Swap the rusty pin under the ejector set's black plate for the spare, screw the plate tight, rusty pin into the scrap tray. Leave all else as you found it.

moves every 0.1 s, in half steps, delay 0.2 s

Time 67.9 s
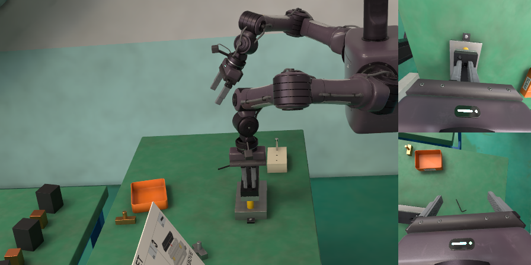C524 R494697766444583502489490599110e577651821 L516742676500600500402500520014e546640616

L503498499500608500500
L503498499500608500500e498498506
L503498499502608501500e498510499
L501500498502606501500
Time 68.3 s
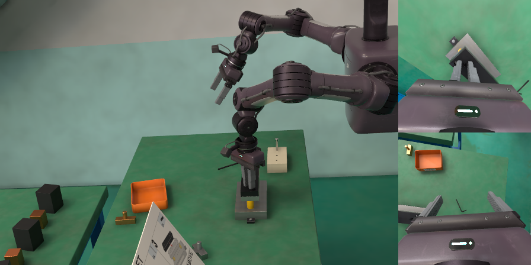C524 R494697766444583502489490599110e577651821 L516742676501600500449500586014e546636618

L502500497500606500500e498500503
L503498499500608500500e496506502
L503498499500608500500
L503500499500608500500e497502505
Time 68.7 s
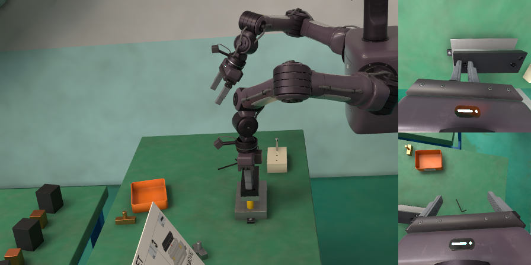C524 R494697766444583502489490599110e577651821 L516742676500600500529500596014e547636618

L503498499500608500500
L501498498502608501500e499504502
L501498498502600501500e498508499
L504500498500562500500
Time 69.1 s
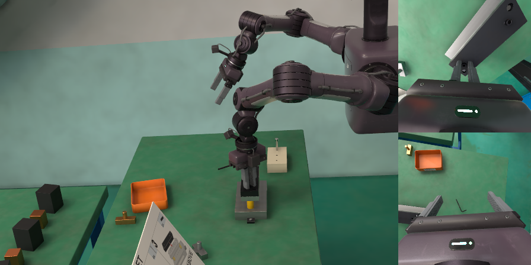C524 R494697766444583502489490599110e577651821 L516742676501600500591500542014e546636618

hold
hold
L500498500500500500485
hold
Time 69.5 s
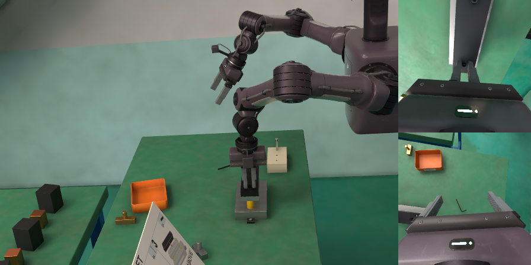C524 R494697766444583502489490599110e577651821 L516742676500600500600500495014e547636618

hold
hold
hold
hold
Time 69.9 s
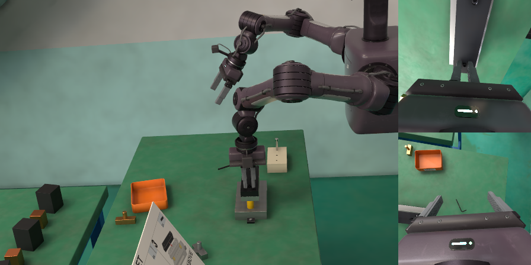C524 R494697766444583502489490599110e577651821 L516742676500600500600500495009e547636618

L504498498500492500500
L504498498500454500500
L504498498500412500500
L503498499500394500500
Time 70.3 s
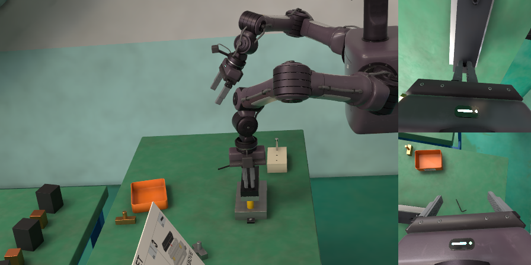C524 R494697766444583502489490599110e577652821 L516742676500600500600500497009e547636618

L503498499500392500500
L504498498500392500500e496520495
L504498498500392500500
L503498499500392500500
